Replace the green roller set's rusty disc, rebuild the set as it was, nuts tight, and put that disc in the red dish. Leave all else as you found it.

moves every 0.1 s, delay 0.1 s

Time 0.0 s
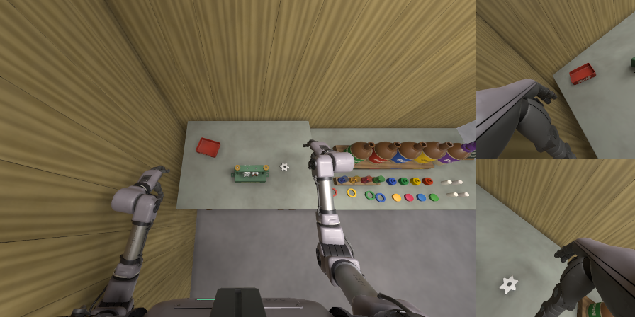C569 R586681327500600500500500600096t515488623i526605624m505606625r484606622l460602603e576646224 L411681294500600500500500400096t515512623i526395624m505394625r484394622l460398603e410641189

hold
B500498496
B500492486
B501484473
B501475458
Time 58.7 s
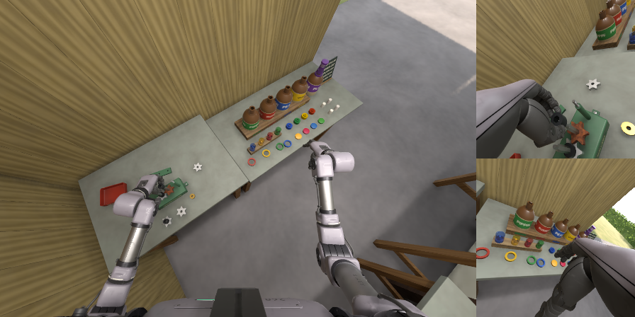C569 R587683325500600500500500600096t515488623i526605624m505606625r484606622l460602603e577648222 L404692290500600500508500400021t515470624i522435625m505435625r488439622l469439610e406641184

L524497529500503499500
L528513535500504500500
L530525536500504500500
L531531535500504500500
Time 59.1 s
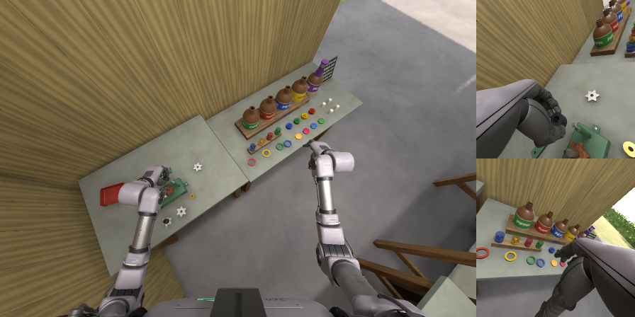C569 R587683325500600500500500600096t515488623i526605624m505606625r484606622l460602603e577648222 L413689300500600500504500400021t515470624i522435625m505435625r488439622l469439610e418648195

L529534533500504500500t501491498i500506499
L527536532500504500500t501490498m500504499
L526539531500503500500t501489498
L526541530501503500500i499507498m500505499r500501500
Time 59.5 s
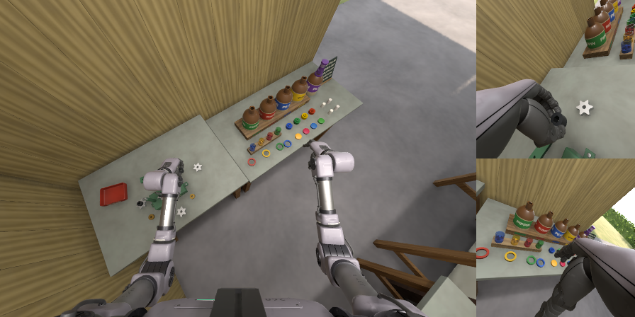C569 R587683325500600500500500600096t515488623i526605624m505606625r484606622l460602603e576648222 L425703314500600500498500400021t515470624i522435625m505435625r488439622l469439610e436652210

L523542527501503501500t502489497i499508497r500502500l500501500
L519541523i499508498
L513535517500502500500
L507525509
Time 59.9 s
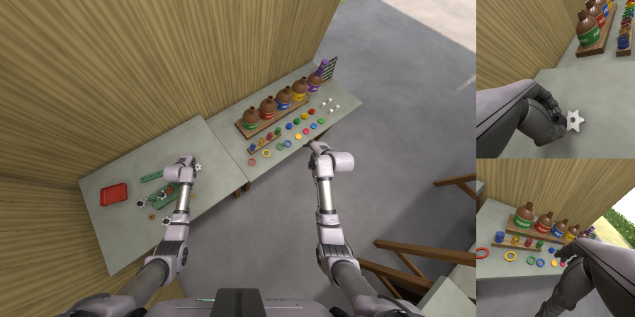C569 R587683325500600500500500600096t515488623i526605624m505606625r484606622l460602603e576648222 L434720325500600500494500400020t515470624i522435625m505435626r488441622l469439610e444650225

L502515503
hold
L500501500t501492498i500506498m500504498
hold
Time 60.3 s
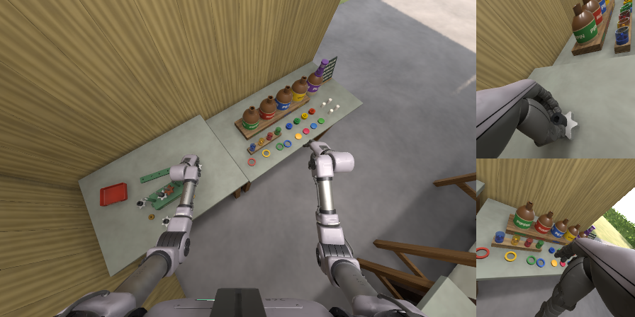C569 R587683325500600500500500600096t515488623i526605624m505606625r484606622l460602603e577648222 L437727328500600500493500400020t515470624i522435625m505435626r488441622l469440610e445649230

hold
Li500505499m500503499
hold
hold
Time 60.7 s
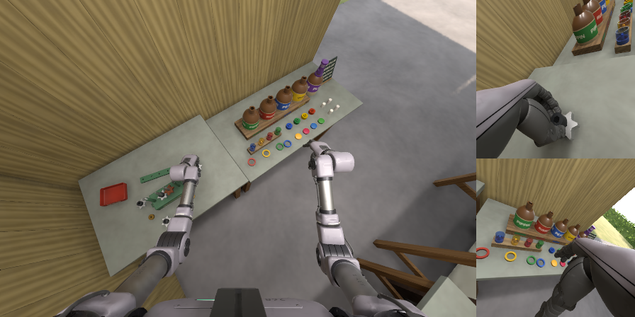C569 R587683325500600500500500600096t515488623i526605624m505606625r484606622l460602603e577648222 L437727328500600500493500400020t515471624i522435625m505435625r488441622l469440610e445649230

L500503500500498500500
L501506500500496500500
L501508499
L501508499
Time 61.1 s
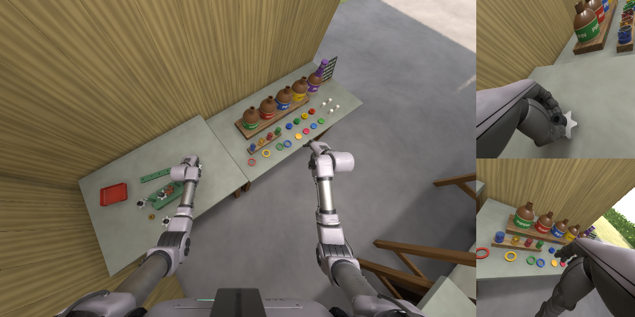C569 R587683325500600500500500600096t515488623i526605624m505606625r484606622l460602603e577648222 L437728328500600500496500400021t515471624i522435625m505435625r488441622l469440610e446649230

hold
hold
L500501500
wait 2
Lt501490498i500506498m500504499
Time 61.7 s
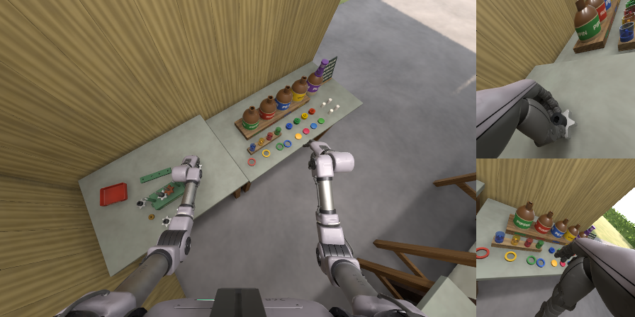C569 R587683325500600500500500600096t515488623i526605624m505606625r484606622l460602603e577648222 L437730328500600500497500400021t515471624i522435625m505435625r488441622l469440610e446649231

Lt501494499i500504499m500503499
L500501499500499500500t500498500i500501500m500501500
Lt500501500i500499500m500499500
Lr500499500l500499500
L500501500t500501500i500499500m500499500r500498500l500498500
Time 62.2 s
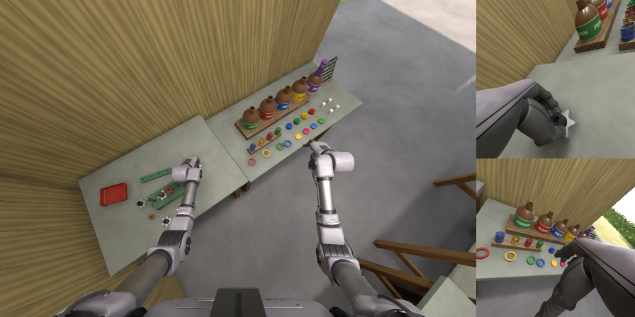C569 R587683325500600500500500600096t515488623i526605624m505606625r484606622l460602603e577648222 L437730328500600500497500400022t515472625i522434625m505435625r488441622l469440610e446649231

Li500499500m500499500
Lt500503500i500497500m500497500r500496500l499496500
Lt500507500i501494500m500493500r499492500l498492500
L500498500t500510500i501491500m500491500r499488500l497487500
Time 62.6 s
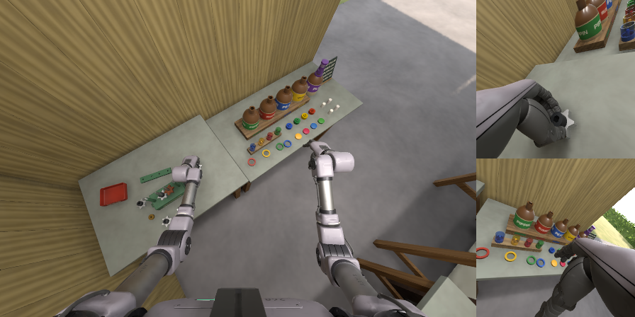C569 R587683325500600500500500600096t515488623i526605624m505606625r484606622l460602603e577648222 L437730328500600500497500400025t515473624i522433625m505433625r488439622l469437610e446649231

L500493500t500511500i501489500m500489500r499487500l497485500
L500486499t500508500r499487500l498488500
L497475496500498500500
L493466492500496500500
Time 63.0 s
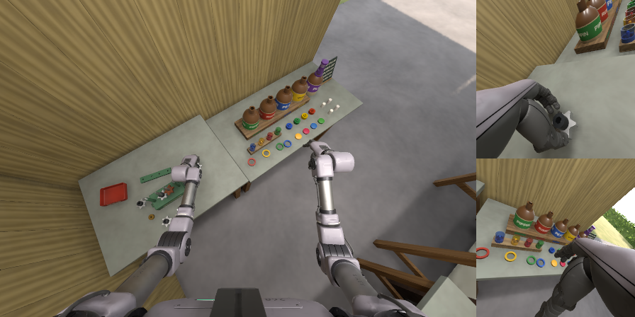C569 R587683325500600500500500600096t515488623i526605624m505606625r484606622l460602603e577648222 L437728327500600500497500400048t515484625i523421625m505421625r487424622l465421610e446649229

L486460484500492500500
L479457477500489500500
L475458472500487500500
L472461470500485500500
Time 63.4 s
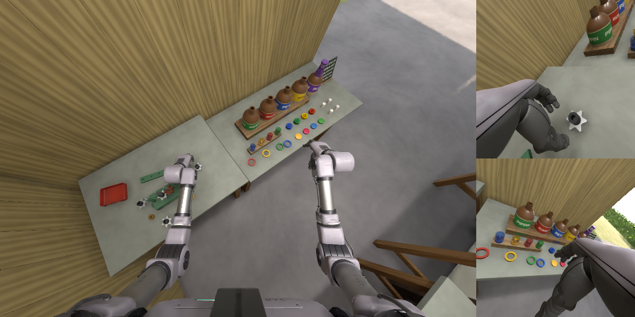C569 R587683325500600500500500600096t515488623i526605624m505606625r484606622l460602603e577648222 L432712322500600500508500400051t515486625i523420625m505420625r486420622l465419610e445652218

L471465468499484500500
L469469465499483500500
L466477462499482500500
L464486460500481500500
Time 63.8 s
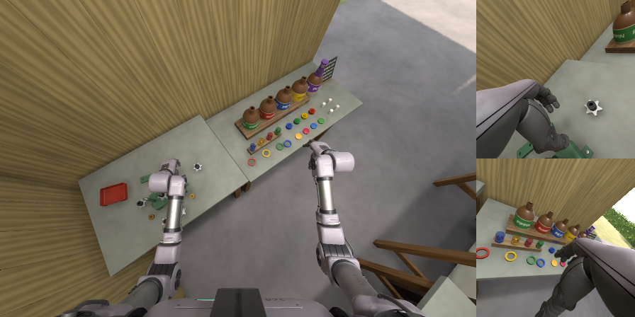C569 R587683325500600500500500600096t515488623i526605624m505606625r484606622l460602603e577648222 L420697309500600500529500404051t515486625i523420625m505420625r486420622l465419610e438652205

L467503463500482501500
L473520470499485501500
L481534479499490500500
L488540487500494500500
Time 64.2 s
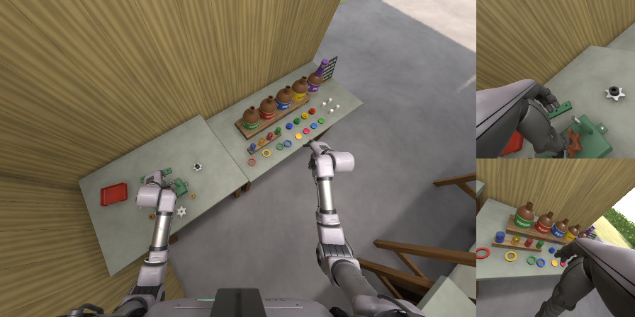C569 R587683325500600500500500600096t515488623i526605624m505606625r484606622l460602603e577648222 L407697294500600500552500414051t515486625i523420625m505420625r486420622l465419610e429650192

L495541494500497500500
L499538498
L500529500
L500519499
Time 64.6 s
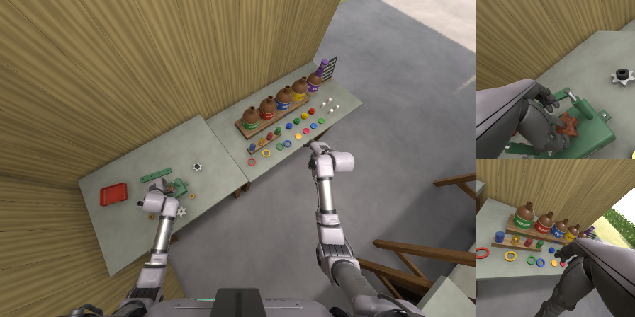C569 R587683325500600500500500600096t515488623i526605624m505606625r484606622l460602603e577648222 L404713291500600500557500418051t515486625i523420625m505420625r486420622l465419610e429650191

L500510499
hold
hold
hold
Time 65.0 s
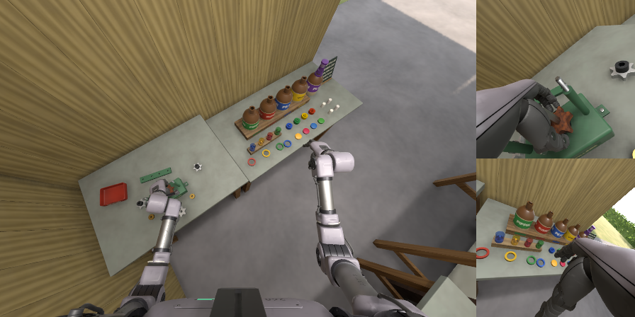C569 R587683325500600500500500600096t515488623i526605624m505606625r484606622l460602603e577648222 L404718290500600500557500417051t515486625i523420625m505420625r486420622l465419610e430650192

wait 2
Lt500495500i500503500m500504500r500504500l500501500
Lt500493500i499507500m500507500r501507500l501505500
Lm500505500r500505500l502508500
Lt500495500m500505500r500506500l502509500
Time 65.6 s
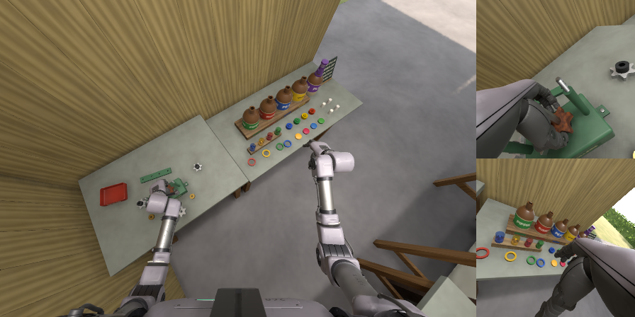C569 R587683325500600500500500600096t515488623i526605624m505606625r484606622l460602603e577648222 L404718290500600500556500417043t515482625i523424625m505424626r487424622l465422610e430650192

Lt501493499i500503500m500503499r500505500
Lt502477494i499511498m500507498
Lt504462487i499519495m500511496
Lt504459484i498521494m500513496
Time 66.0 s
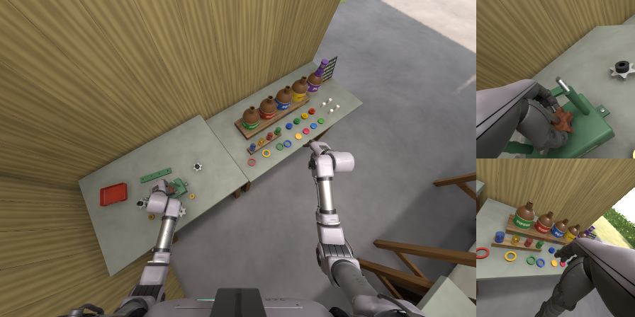C569 R587683325500600500500500600096t515488623i526605624m505606625r484606622l460602603e577648222 L404718290500600500556500417039t515480624i523426625m505424626r487430622l467429610e430650192

L500498501t505459484i498523494m500515496r500501500l500501500
L500495501t505464487i498520495r500502500l500502500
L499489501t506460484i498523493m500516495
L499481502t506462485i498523493
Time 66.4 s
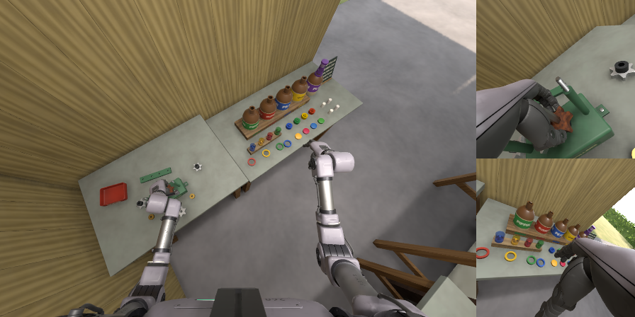C569 R587683325500600500500500600096t515488623i526605624m505606625r484606622l460602603e577648222 L404718290500600500557500418038t514478624i523426626m505424626r487431622l467430610e430650192

L499474502t505464487i498521494m500515495
L499466502t505466488i498519495m500515496
L499463501t505468489m500514496
L499463501t505469490i499517496
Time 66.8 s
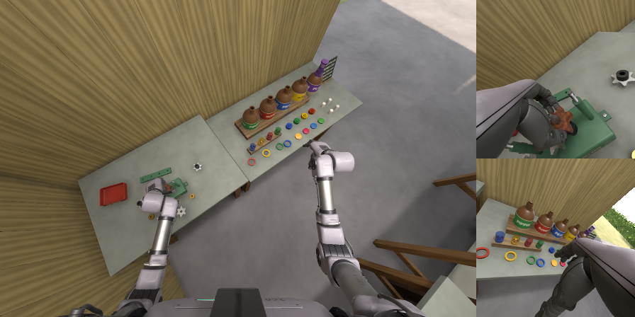C569 R587683325500600500500500600096t515488623i526605624m505606625r484606622l460602603e577648222 L404708290500600500557500418038t514478624i523427625m505424626r487432622l467431610e428649190

L500465502t504471491m500513496
L500465502i499516496
L500469501t504472491
L499478499
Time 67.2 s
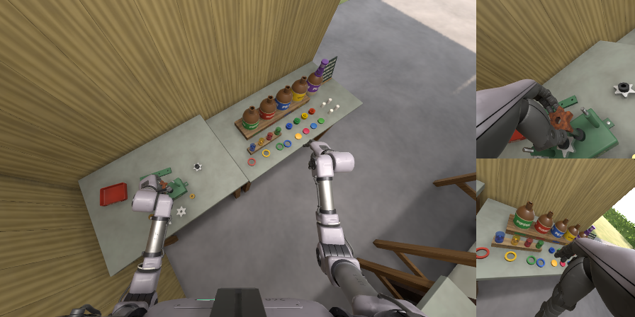C569 R587683325500600500500500600096t515488623i526605624m505606625r484606622l460602603e577648222 L404694291500600500557500418038t514478624i523427625m505424626r487432622l467431610e425649189

L500491499t504470490i499517495
L500497500t504466488i498519495m500514496
Lt504463486i498521494m500515495
Lt505461485i498522494m500516495
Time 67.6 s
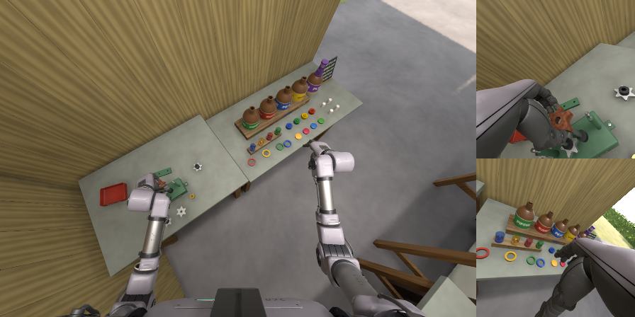C569 R587683325500600500500500600096t515488623i526605624m505606625r484606622l460602603e577648222 L404690290500600500557500418038t515478624i523427625m505424626r487432622l467431610e423648189

hold
Lt505462485 B502504500
L500500500t505463486i498521494 B506516501
Lt505464487i498520495m500515496 B512531501
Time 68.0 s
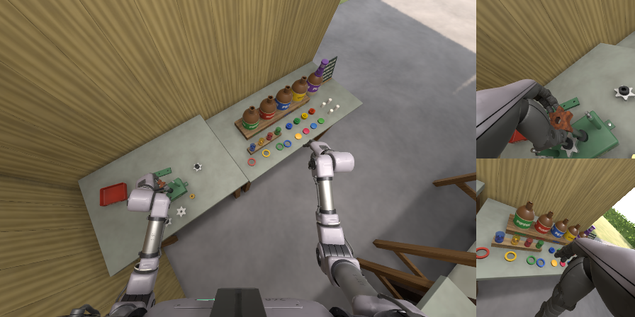C569 R587683325500600500500500600096t515488623i526605624m505606625r484606622l460602603e576648222 L403690290500600500557500418038t514478624i523427625m505424626r487432622l467431610e423648189

Lt505465488 B517543501
B519545501
Lt505467489i499519495 B516538501
B509522500
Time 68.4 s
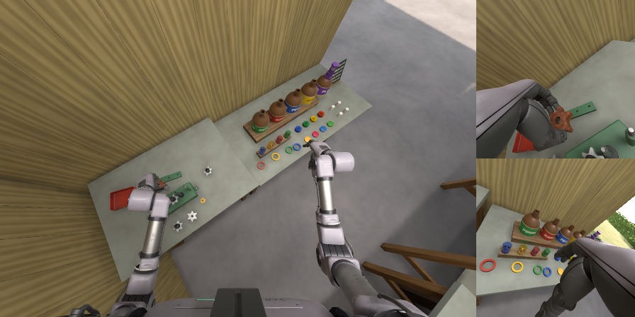C569 R586684326500600500500500600096t515488623i526605624m505606625r484606622l460602603e579649222 L403690291500600500557500418038t514478624i523427625m505424626r487432622l467431610e426649189

Lt504469490i499518496m500514496
hold
Lt504470490i499517496
hold
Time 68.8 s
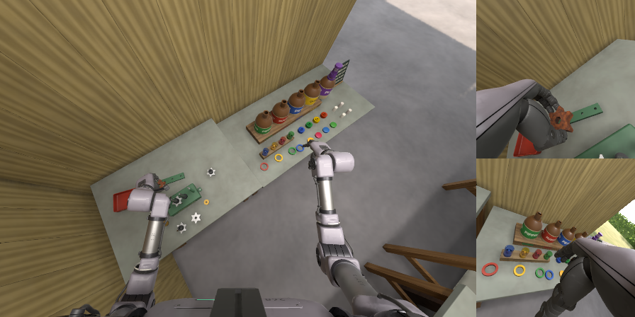C569 R589682324500600500499500600096t515488623i526605624m505606625r484606622l460602603e579647221 L405688288500600500557500418038t515478624i523427626m505424626r487432622l467431610e426646187

hold
hold
L495502499500498500500t504469490i499518495
L487506498500496500500
L475513496500493500500
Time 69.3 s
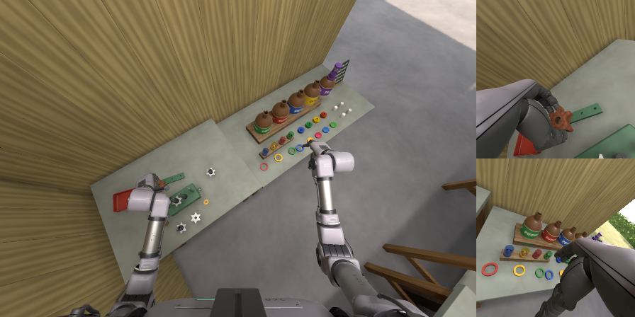C569 R588682325500600500499500600096t515488623i526605624m505606625r484606622l460602603e579647221 L404688288500600500558500419038t515478624i523426625m505424626r487432622l467431610e425646187

L465519494500490500500
L457523492500487500500t504467489i499519495
L452525492500486500500
L452526492500486500500
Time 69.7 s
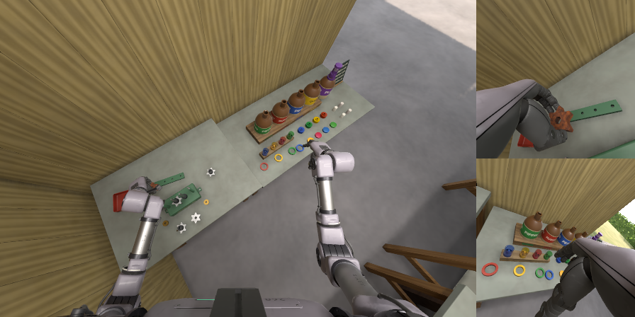C569 R588682325500600500499500600096t515488623i526605624m505606625r484606622l460602603e579647221 L391696286501600500568499427038t515478624i523427625m505424626r487432622l467431610e415643186

L451526492500485501500
L451527491500485501500
L452525491500485501500
L452526491500485500500
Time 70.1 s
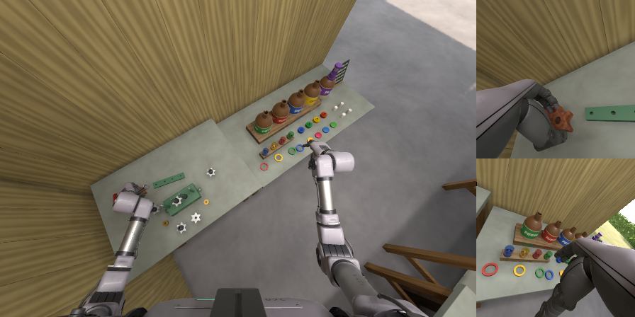C569 R588682325500600500499500600096t515488623i526605624m505606625r484606622l460602603e579647221 L371707282500600500582499443038t515478624i523427625m505424626r487432622l467431610e406639189

L451526492500485500500
L454525493500486501500
L460521493500488501500
L471516495500491501500
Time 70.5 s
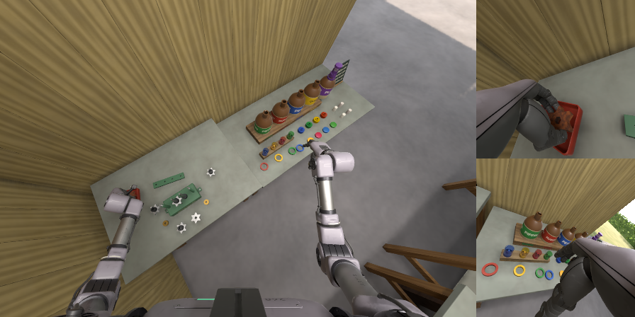C569 R588682325500600500499500600096t515488623i526605624m505606625r484606622l460602603e579647221 L352717279501600500592499461038t515478624i523427625m505424626r487432622l467431610e402639198

L481510497500494501500
L493505499
L498502499500499500500
L500500500
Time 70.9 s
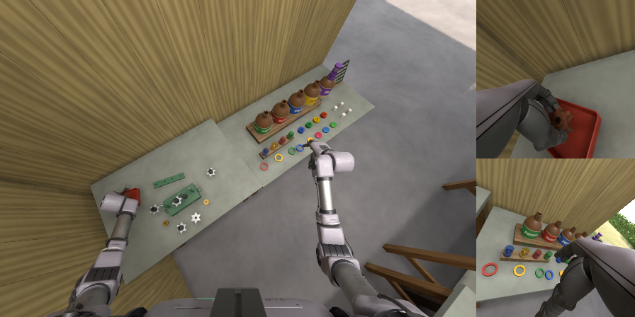C569 R588682325500600500499500600096t515488623i526605624m505606625r484606622l460602603e579647221 L343722277500600500595500469038t515478624i523427625m505424626r487432622l467431610e402639204

hold
hold
hold
hold
hold
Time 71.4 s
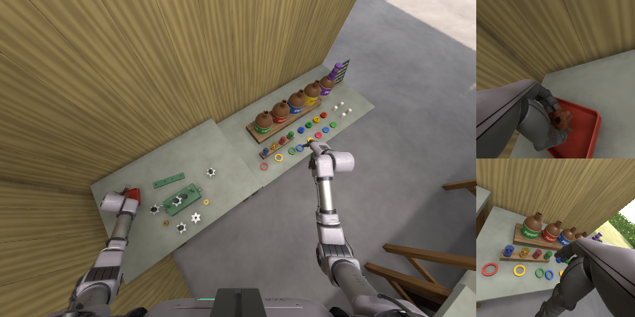C569 R588682325500600500499500600096t515488623i526605624m505606625r484606622l460602603e579647221 L343722277500600500595500470038t515478624i523427625m505424626r487432622l467431610e402639204

L501499501
hold
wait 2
L500504498
L500509497
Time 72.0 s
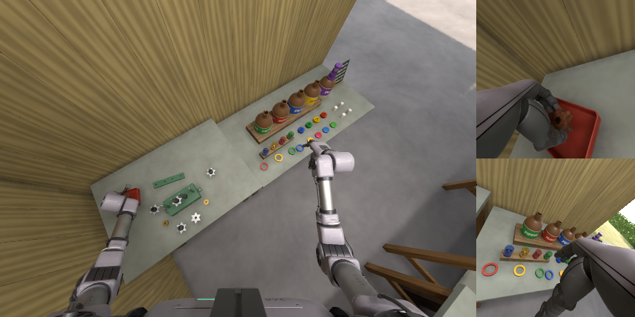C569 R588682325500600500499500600096t515488623i526605624m505606625r484606622l460602603e579647221 L343722277500600500595500470038t515478624i523427625m505424626r487432622l467431610e402639204

L500516497
L500519500
L500517500
L501512500
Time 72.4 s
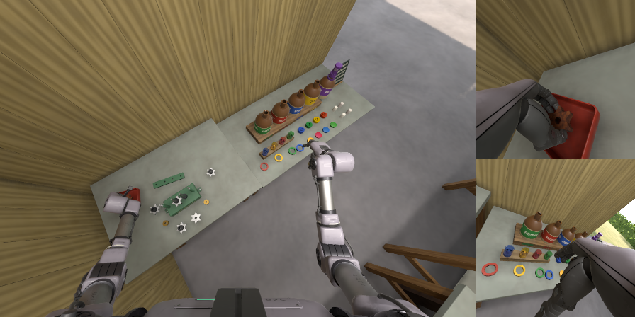C569 R588682325500600500499500600096t515488623i526605624m505606625r484606622l460602603e579647221 L343728276500600500595500470038t515478624i523427625m505424626r487432622l467431610e404640208

L500506500
hold
L500500500
hold
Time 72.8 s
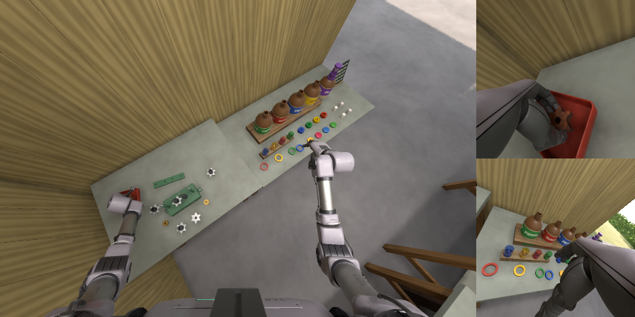C569 R588682325500600500499500600096t515488623i526605624m505606625r484606622l460602603e579647221 L343731277500600500595500470038t515478624i523427625m505424626r487432622l467431610e406641211

Lt502475493i499514497m500511497
Lt501491498i500505499m500504499
Lt500501500i500499500m500499500
Lr500499500l500499500
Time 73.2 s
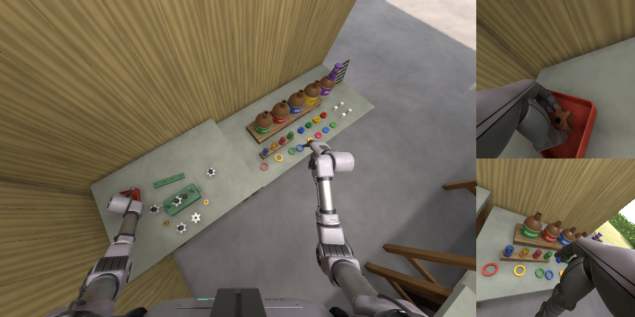C569 R588682325500600500499500600096t515488623i526605624m505606625r484606622l460602603e579647221 L343731277500600500595500470039t514479624i523427625m505424626r487432622l467431610e406641211

Li500499500m500499500r500498500l500498500
Lt501500500i500499500m500499500
L499499500t500502500i500497500m500497500r500496500l499496500
L500494500t500507500i501493500m500493500r499492500l498492500
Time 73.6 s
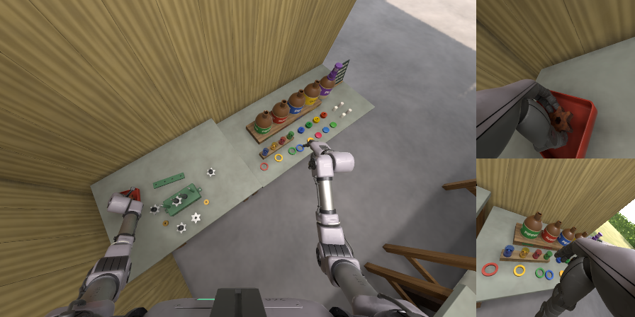C569 R588682325500600500499500600096t515488623i526605624m505606625r484606622l460602603e579647221 L343731277500600500595500470043t515481624i523425625m505421626r487430622l467429610e406641211

L500486500t500511500i501490500m500491500r499487500l497487500
L504476502500501500500t501511500i501489500m500491500r499486500l497488500
L509469506500503500500t501509500i501491500m500492499r499488500l498492500
L524469513500506500500t500505500i500496500m500496499
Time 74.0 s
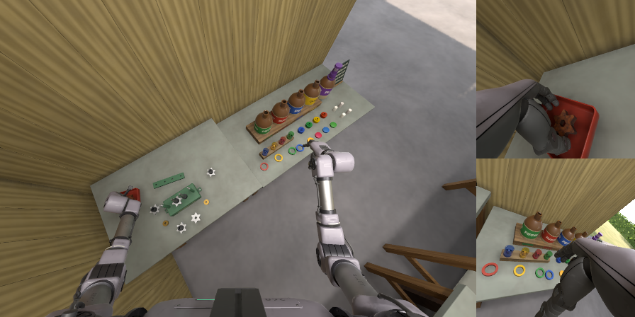C569 R588682325500600500499500600096t515488623i526605624m505606625r484606622l460602603e579647221 L344724277500600500595500469064t515492624i524413625m505412626r486416622l464415610e404640206

L537473519500509500500m500499500l499497499
L548479524500511500500i500501500m500502500
L549485526500512499500
L547489526500511499500
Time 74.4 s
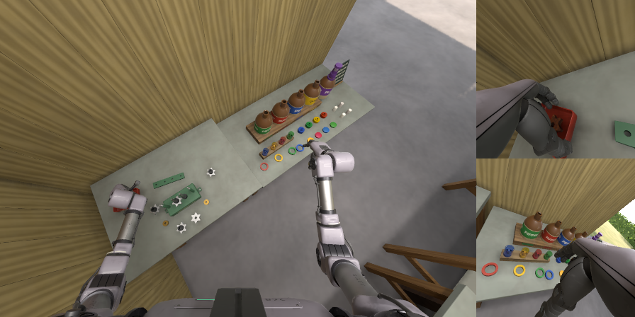C569 R588682325500600500499500600096t515488623i526605624m505606625r484606622l460602603e579647221 L360714285499600500590500457070t515496624i524411625m505410625r485411622l464414610e405640199

L543492523500510499500m500501500
L532495516500508500500
L520497510500505500500
L509498505
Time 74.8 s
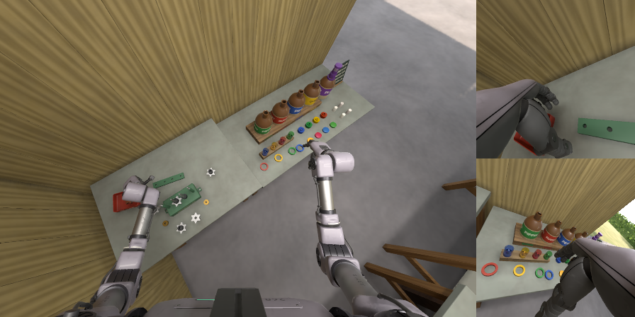C569 R588682325500600500499500600096t515488623i526605624m505606625r484606622l460602603e579647221 L375711293500600500584500445069t515496624i524411625m505411625r485411622l464414610e414645201

hold
hold
hold
B500499500
B496491500
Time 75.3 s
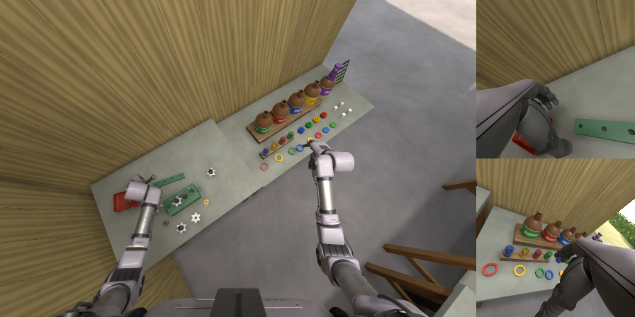C569 R588682325500600500499500600096t515488623i526605624m505606625r484606622l460602603e579647221 L376711294500600500583500445069t515496624i524411625m505411625r485411622l464414610e415645202

B491476500
B485462500
B482455500
L501501500 B483457500
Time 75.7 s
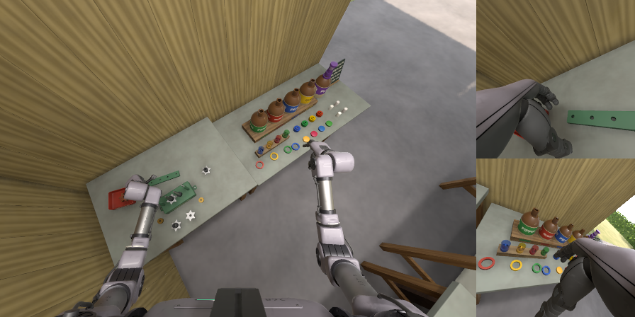C569 R585686322500600500501500600096t515488623i526605624m505606625r484606622l460602603e571651220 L373715296500600500582500443069t515496624i524411625m505411625r485411622l464414610e408650204

B488469500
B494485500
hold
hold
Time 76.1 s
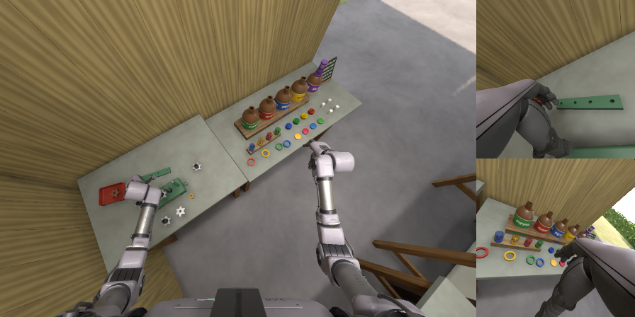C569 R587683325500600500500500600096t515488623i526605624m505606625r484606622l460602603e576648222 L375713296500600500583500444069t515496624i524411625m505411625r485411622l464414610e413647204

hold
hold
hold
hold
L502494501
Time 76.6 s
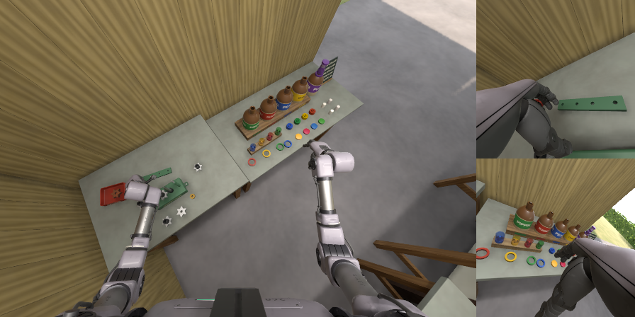C569 R587683325500600500500500600096t515488623i526605624m505606625r484606622l460602603e577648222 L375712296500600500583500444069t515496624i524411625m505411625r485411622l464414610e413647204

L505488502500501500500
L515482508500504500500
L527481514500507500500
L539485521500509500500
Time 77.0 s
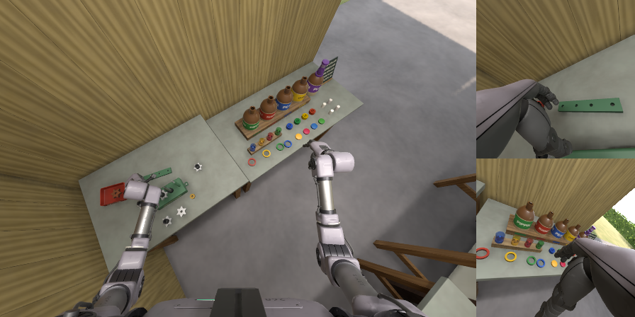C569 R587683325500600500500500600096t515488623i526605624m505606625r484606622l460602603e577648222 L378708297500600500582500442069t515496624i524411625m505411625r485411622l464414610e414647203

L545492524500511500500
L548499526500512500500
L549503526500512500500
L549507526500512500500
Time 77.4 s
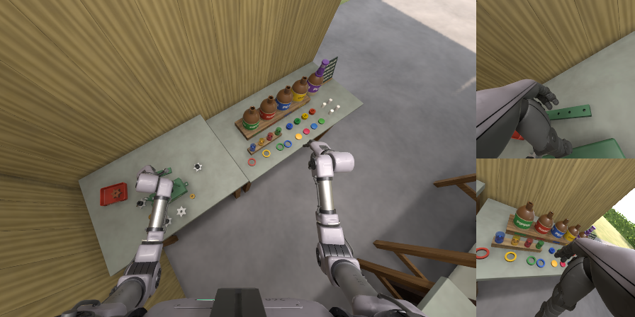C569 R587683325500600500500500600096t515488623i526605624m505606625r484606622l460602603e577648222 L395704307500600500572500431069t515496624i524411625m505411625r485411622l464414610e426651209

L549510525500512499500
L547513524500511499500
L545515524500511500500
L545519524500511500500
